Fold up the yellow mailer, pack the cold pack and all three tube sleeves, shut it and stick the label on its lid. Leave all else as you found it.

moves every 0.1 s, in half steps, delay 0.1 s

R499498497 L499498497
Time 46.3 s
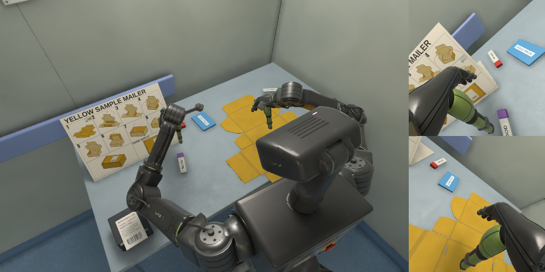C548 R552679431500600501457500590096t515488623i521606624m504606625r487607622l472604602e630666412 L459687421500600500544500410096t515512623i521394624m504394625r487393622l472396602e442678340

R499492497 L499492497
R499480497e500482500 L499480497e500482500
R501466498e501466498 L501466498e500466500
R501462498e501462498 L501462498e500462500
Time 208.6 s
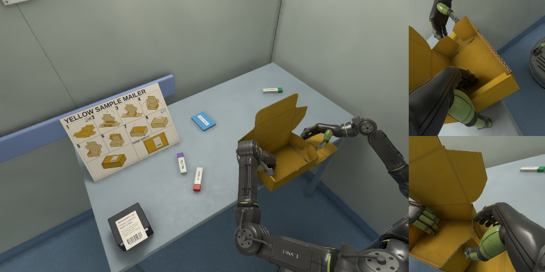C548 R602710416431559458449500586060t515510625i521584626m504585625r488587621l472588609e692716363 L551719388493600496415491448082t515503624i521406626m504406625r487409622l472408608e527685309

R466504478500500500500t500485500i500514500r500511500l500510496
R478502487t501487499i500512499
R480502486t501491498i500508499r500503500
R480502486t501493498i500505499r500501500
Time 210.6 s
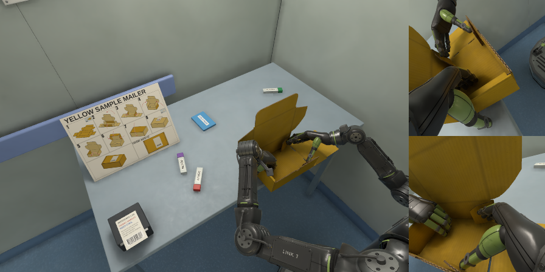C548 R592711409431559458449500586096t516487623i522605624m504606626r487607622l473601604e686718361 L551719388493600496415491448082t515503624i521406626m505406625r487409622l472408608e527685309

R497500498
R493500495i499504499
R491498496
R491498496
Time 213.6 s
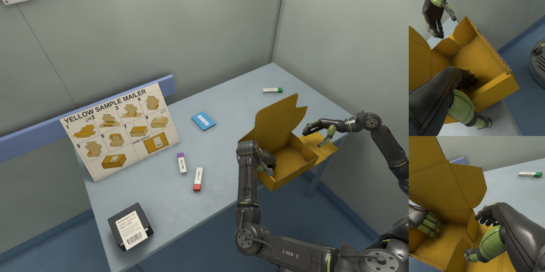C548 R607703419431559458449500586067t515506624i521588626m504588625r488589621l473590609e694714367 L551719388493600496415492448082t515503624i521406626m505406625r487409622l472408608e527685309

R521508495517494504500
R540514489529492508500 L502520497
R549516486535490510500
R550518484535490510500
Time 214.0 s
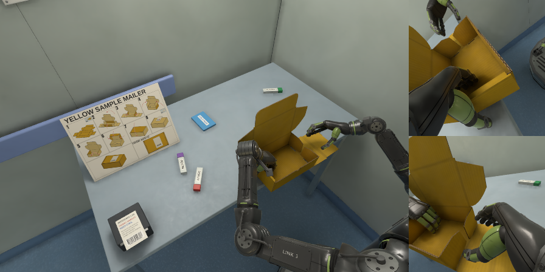C548 R614706417430562465444482581067t515506624i521588626m504588625r488589621l473590609e701715360 L551719388493600496415492448082t515503624i521406626m504406625r487409622l472408608e527685308

R551520487535490510500
R551520487536490508500
R549520486536490508500
R549520486535488510500
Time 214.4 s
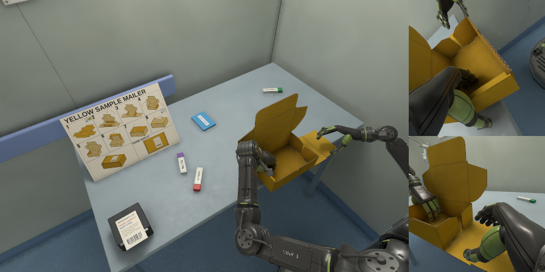C548 R625710414428565477440459569067t515506624i521588626m504588625r488589621l473590609e709716349 L551719388493600496415492448082t515503624i521406626m504406625r487409622l472408608e527685308

R551520487535488510500
R551520487536490508500 L501520498
R549522486536490508500
R548522488536488508500
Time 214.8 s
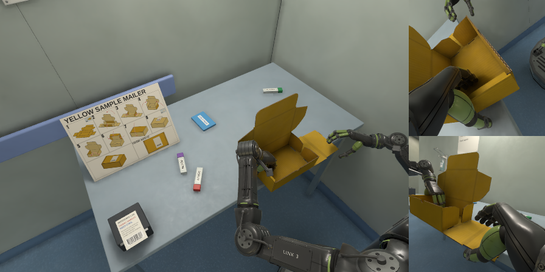C548 R636715411425565488439439550067t515506624i521588626m504588625r488589621l473590609e713717340 L551719388493600496415492448082t515503624i521406626m504406625r487409622l472408608e527685309

R550522489536488508500
R550520489536490508500
R549522486536490508500
R548522488536488508500
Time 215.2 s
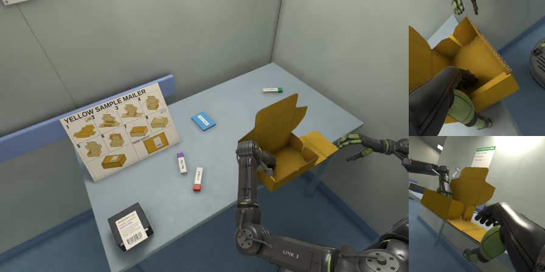C548 R647719409421561499441424526067t515506624i521588626m504588625r488589621l473590609e712718334 L551719388493600496415492448082t515503624i521406626m504406625r487409622l472408608e527685309

R550522489536488508500
R546528491533490512500
R528554495522494521500
R507580505510498531500
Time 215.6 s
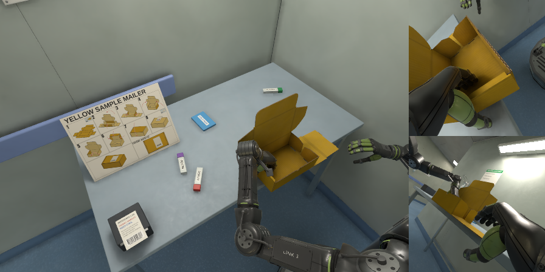C548 R656726407415552506448414504068t515506624i521588626m504588625r488589621l473590609e710719333 L551719388493600496415492448082t515503624i521406626m504406625r487409622l472408608e528685309

R493590513503498534500
R484582518502500531500
R464550543500500520500
R446510565
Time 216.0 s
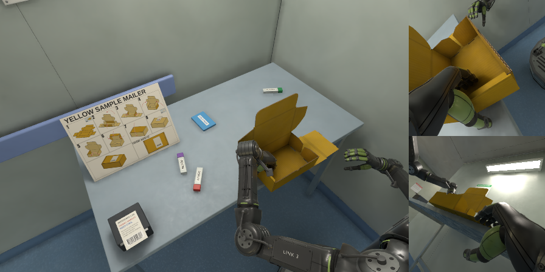C548 R651741411405530507470405502068t515506624i521588626m504588625r488589621l473590609e699721345 L551719388493600496415492448082t515503624i521406626m504406625r487409622l472408608e527685309

R461460548
R484424516
R490406493499500494500
R482404484500498490500e521504463
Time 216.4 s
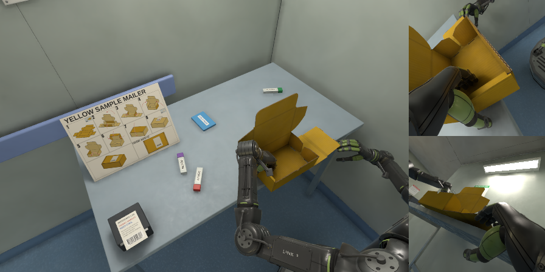C548 R646728417406532506468405502067t515506624i521588626m504587625r488589621l473590609e698721345 L551720388493600496415492448082t515503624i521406626m504406625r487409622l472408608e528685309

R471410479499494484500m500501500
R463418476500488480500
R454428475501482478500
R450440474501476481500
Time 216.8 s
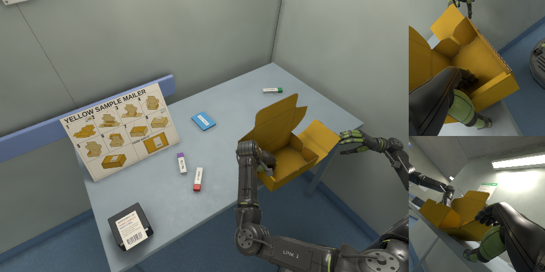C548 R639710412411545499455411499068t515505624i521588626m504589625r488589621l473590609e703720344 L551720388493600496415492448082t515503624i521406626m504406625r487409622l472408608e527686309

R445450473500472483500
R441456473502472484500
R433462470502474487500
R436470469501480491500 L501522496
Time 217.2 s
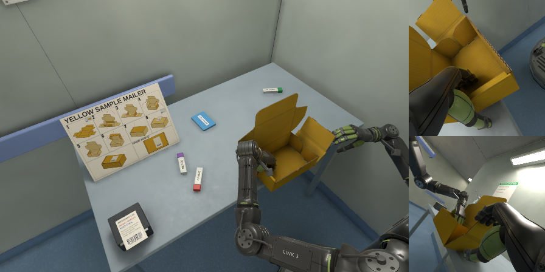C548 R626701405419556482446417488068t515505624i521588626m504588625r488589621l473590609e702717354 L551720388493600496415492448083t515503624i521405626m504406624r487409622l472408608e527686309

R483490496502488494500m500500501
R539512525502494497500
R567528543502496497500
R567536543501496496500
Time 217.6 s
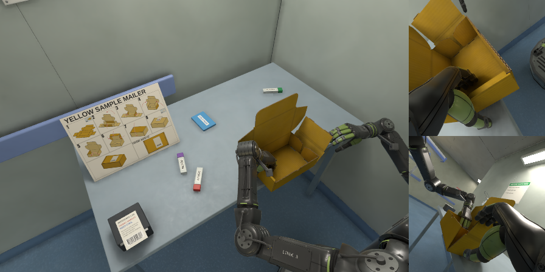C548 R630703408422559478443419483068t515505624i521588626m504588626r488589621l473590609e704715360 L551720388493600496415492448083t515503624i521405626m504406624r487409622l472408608e527686308

R563542542501498496500
R556546542502498494500
R536546550502498494500m500500499
R510540561502500494500
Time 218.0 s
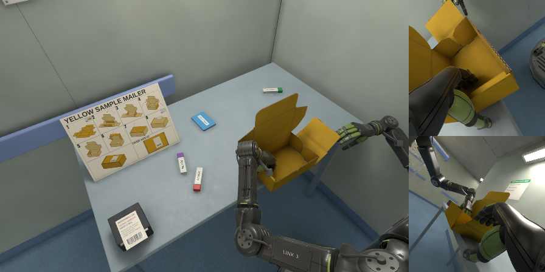C548 R642712417425562477441421482068t515505624i521588626m504588626r488589621l473590609e707711365 L551720388493600496415492448083t515503624i521405626m504406624r487409622l472408608e527686308

R477522574502500494500
R451500576
R434468537501492498500
R429444493500484500500
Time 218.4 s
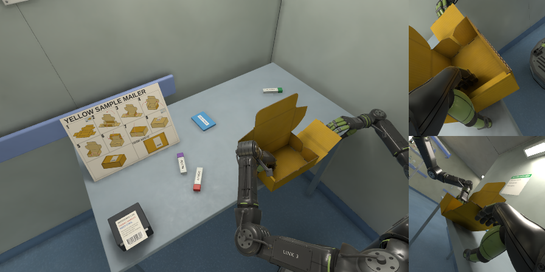C548 R634713430427563475440423480067t515505624i521588626m504588625r488589621l473590609e697705379 L551720388493600496415492448083t515503624i521405626m505406624r487409622l472408608e527686308

R424436468500480503500
R420442460499480504500m500501500
R414454456498482503500 L502520497
R418468456499486502500
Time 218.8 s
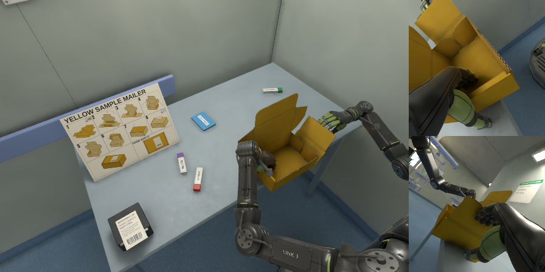C548 R617701422430562464445421472068t515505624i521588626m504588625r488589621l473590609e687704382 L551720388493600496415492448083t515503624i521405626m504406624r487409622l472408608e527686308

R448482473500492500500
R481494489
hold
hold
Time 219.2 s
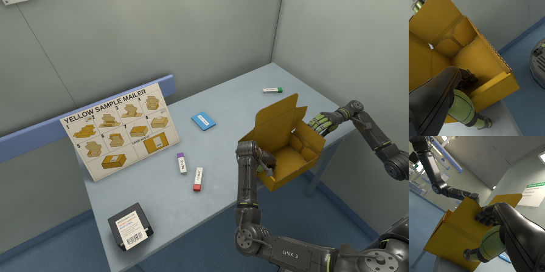C548 R610699418431562462446421470068t515505624i521587626m504588625r488589621l473590609e683704382 L551720388493600496415492448083t515503624i521405626m504406624r487409622l472408608e527686309

R489502495505496493500i500501500
R477504488508492486500
R475506487511494481500i500501500
R483510490513498478500
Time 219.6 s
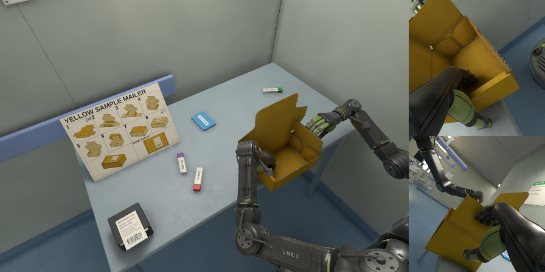C548 R607700416438569463441428464068t515505624i521588626m504588625r488589621l473590609e682703383 L551720388493600496415492448083t515503624i521405626m505406624r487409622l472408608e527686308

R489512495513500478500
R492512494512500479500
R492510494513502478500
R492508494515500476500i501500500r500498500l500499500
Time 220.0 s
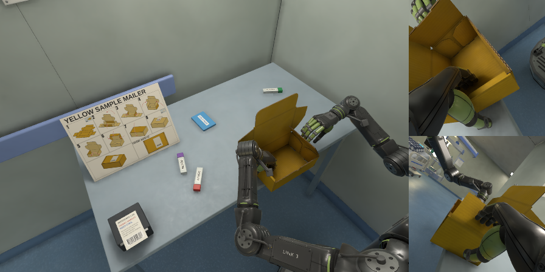C548 R605702416450582470430442458069t515505624i521591625m504588625r488589621l473590609e682701385 L551720388493600496415492448083t515503624i521405626m504406624r487409622l472408608e527686309

R489504492515500476500t500508500i500495500m500498500
R485504490516500474500t501518499i500489500m500495500r500496500l500497500
R481506489517500473500t502532495i499481499m500491499
R481508489518500471500t502534492i500478498m500487499r500495500l500496500
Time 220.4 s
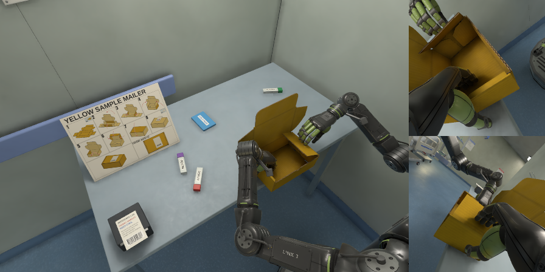C548 R603703414466592480421461452044t516524623i521582625m504584625r488585621l473587609e681698389 L551720388493600496415492448083t515503624i521405626m504406624r487409622l472408608e527686308

R482512487516500470500t499488501i500499500m500497501
R485514490516500470500t498478504i500502501m500500501r500495500l500496500
R487518491518500471500i500506501l500497500
R486524492519500474500t500496500i500499500m500497500r500495500l500495500
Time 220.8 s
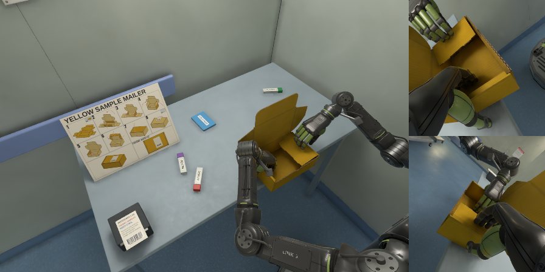C548 R600706413487599492416485449048t515516624i521579625m504579625r488580621l473582609e678694392 L551720388493600496415492448083t515503624i521405626m504406624r487409622l472408608e527686309

R481534489522502479500t500501500i500497500m500496501r500497500
R479544488528502488500t500501500i501500500m500500501r500495500l500495500
R487542491531502498500t500507499i500497500m501500500
R501534496533502506500
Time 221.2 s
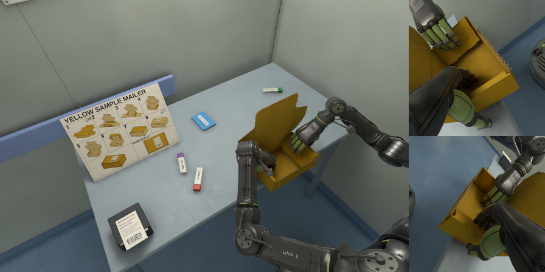C548 R597713411496599512414503449045t515518624i521578625m504578625r488575622l473577609e677695390 L551720388493600496415492448083t515503624i521405626m504406624r487409622l472408608e527686309

R508524499531502512500t500507500i500496500m500499500r500498500l500498500
R511518498528500515500t500504500i500496500m500498500r500498500l500498500
R510510500526500519500t500503500i500496500m500497500r500498500l500498500
R512506501522498518500t500503500i500495500m500497500r500497500l500497500
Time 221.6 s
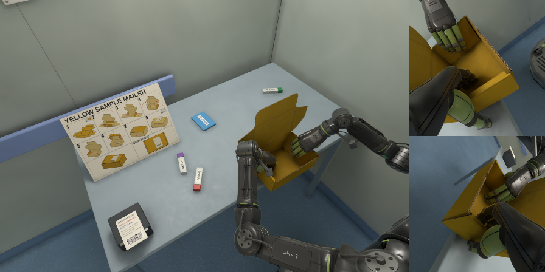C548 R598717412485593533414504450035t515525624i521575625m504576625r488572622l473574609e686701385 L551720388493600496415492448083t515503624i521405626m504406624r487409622l472408608e527686309

R509502504512498514500t500503500m500497500r500497500l500497500
R508500506503496512500t500504499i500495499m500497499r500497500l500497500
R507500507499496512500t500505499i500494499m500497500r500497500l500497500
R509500509499496512500t500505499i500493499m500497500
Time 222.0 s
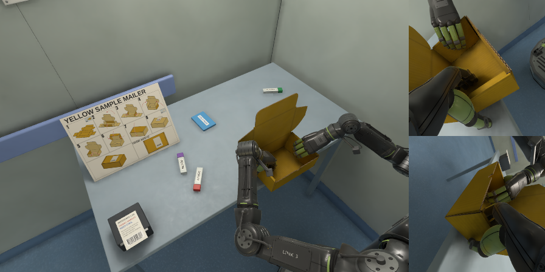C548 R599717412476590537415498448028t515530623i521573625m504572625r488569622l473570609e692703383 L551720388493600496415492448083t515503624i521405626m504406624r487409622l472408608e527686309

R509498509499496512500t501505499i500492499
R510498507500496510500t501505499i500492499m500497500r500498500l500498500
R507496505t501506498i499491498m500497499
R503494502499498502500t500507498i499490498m500496499r500498499l500498500
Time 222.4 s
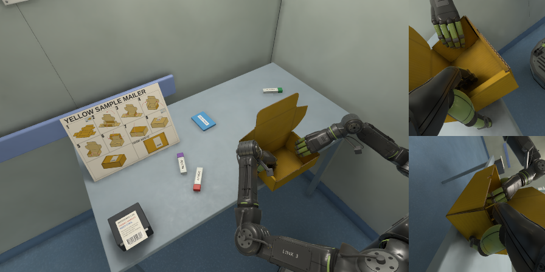C548 R600717413469588536417493445022t516534622i521572626m504570625r488567622l473568609e695704381 L551720388493600496415492448085t515503624i521403625m504404624r487409622l472408608e528686309

Rt500508498i499489498m500496499r500497499 L497522493
R502492501t500509498 Lt500499500i500502500
R502490501t501511497i500489498m500496499r500499500l500499500 Lt500498500i500503500m500503501r500501500l500501500
R500490503t501513496i500488497m500495499r500499500l500498500
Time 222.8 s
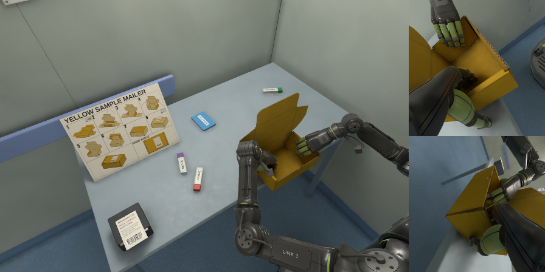C548 R600717413469588535417493445021t516534623i521570626m504569625r488566621l473567609e695703381 L551720388494600497415493448084t515502624i521403625m504403624r487409622l472408608e528686308

R500488503t501514496i500486497r500498500
R500488500t500515495m500494499l500498500
R500486500t500517494i499485496m500494498r500497499
Rt500519493i499484496m500493498l500498500
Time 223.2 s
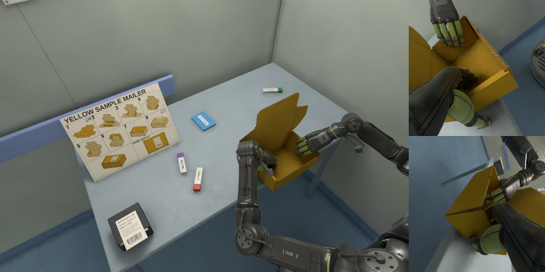C548 R600716413469588535417493445020t516534623i522570626m504568625r487565622l472565609e694703382 L552720389494600497415493448083t515501624i521403625m504404624r487410622l472409608e528686308

Ri499483496 Lt500501501
R502488501t500521492m500493498
Rt500523491i499482495m500492498l500499500
Rt501524490i499481494m500492497 Lt500497500
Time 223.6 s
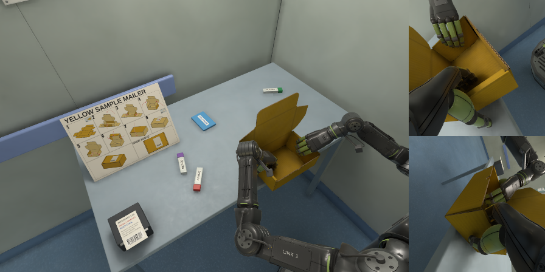C548 R600716413469588535417493445018t516535623i522568626m504567625r487565621l472563609e694703382 L551720388494600497415493448085t515503625i521402625m504403624r487410622l472409608e528686308

R500490500t501525489i499481494m500491497l500499500 Lt501492500i500506501m500505501
hold
Rt501526488i499483494r500498500l500499500 L497522493t500495500i500507501r500501500
Rt501527488i499484495m500493498r500498500 Lt500496500i500508501m500506501r500502500l500502501
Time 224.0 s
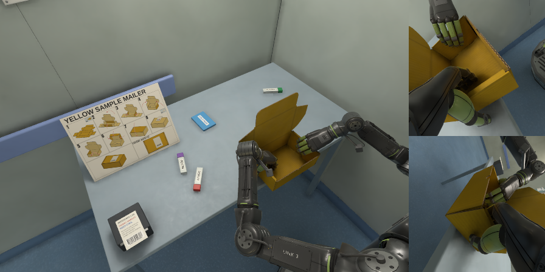C548 R600716414469588536417493445010t516538623i522563625m504563624r487563621l472562609e694703382 L552720389495600497415494448078t516496625i521403625m504404624r487410622l472409608e528686308

Rt501528487i499484495r500498500l500498500 Lr500503500
Rt501527487m500493498r500497499 Lt500499500i500506501
Rt501527486i499486495m500493498l501497499 Lt500502500i500505501
R496492495t501529485l501497499 Lm500504502
R496490495t502531484i498485494m500492497 Lt500502500i500504501
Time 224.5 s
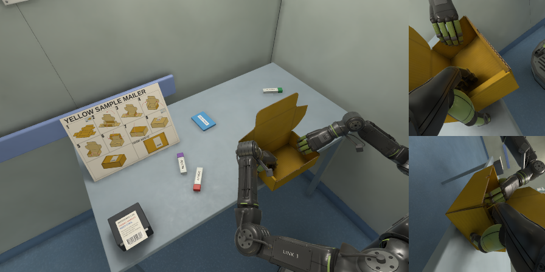C548 R601716414469588536417493445004t516540622i522559625m504560624r487561620l473561609e694703382 L552720389494600497415494448077t515497625i521404625m504405624r487413622l473410609e528686308

R496488495t502532483i498484494
Rt502533481m501491496 Lt500501500m500503501
Ri499483493r501498500
Rt503534480i499482493
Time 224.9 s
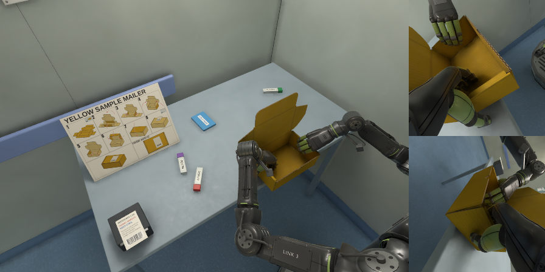C548 R601715414469588536417493445004t516540623i520559625m504559624r488561621l472561609e694702382 L552719389495600497415494448080t515500624i521404625m504405624r487413622l473410609e528686308

Rt503535479i500482492m500490496r500497500
hold
Rt503537477i499481491m501490495r500496499
hold
R495496497t501531483i497485494m501492496l500498500
R495502497t500524488i498489496m500494497r500498500
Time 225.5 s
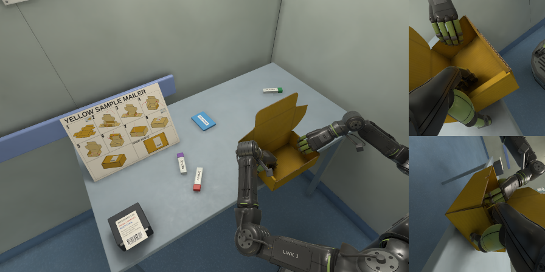C548 R600715414469588536417493445003t516540623i523558625m505559624r488560621l473561609e694702382 L552719389495600497415494448080t515500624i521404625m504405624r487413622l473410609e528686308

R498506496t499520491i498492497m499496498r500499500
R496508495t498517493i499494498
R496510495t498515494i499495498m500497498
R495514497t498513495i500496499m500497499
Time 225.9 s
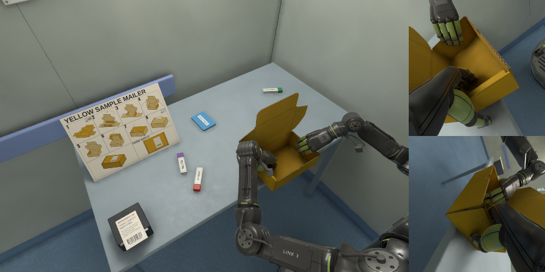C548 R600716414468588536417493445005t515539623i521558625m504559624r487560621l472561609e695703381 L552720389494600497415493448080t515500624i521405625m504406624r487413622l473410609e528686309

R497518498t498512495m500498499
R497524498t499511496i500497499
R497526498
R497528498t501510497
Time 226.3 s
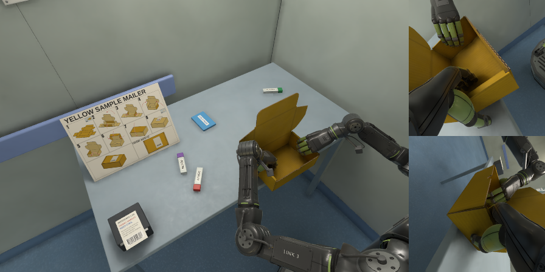C548 R601718414468587536417492445005t512539623i521559625m504559624r487560621l472561609e695704381 L552720389494600497415493448080t515500624i521404625m504406624r487413622l473410609e528686309

R497528498 L496524492
R497526498t504510497i500498500
R497524498l500499500
R497524498t505510497
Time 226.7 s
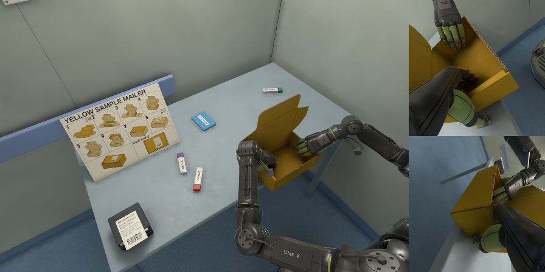C548 R600719414467587536417492445005t511539623i521559625m504559624r487560621l472560609e695704380 L552720388494600497415493448080t515500624i521404625m504405624r487413622l473410609e528686309

Ri500494498m500499500
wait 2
R497520498499500494500t506521492i499490496m501496499r500498499l501498500 L491496496495500504500
R497518498499502492500t508534482i499483492m501492496r500496499l501497499 L487470498497500500500
R497514498498502489500t509539477i498480490m501490496r501496499 L487444505501500496500t500502500i500498500m500498501r500490500l500492497
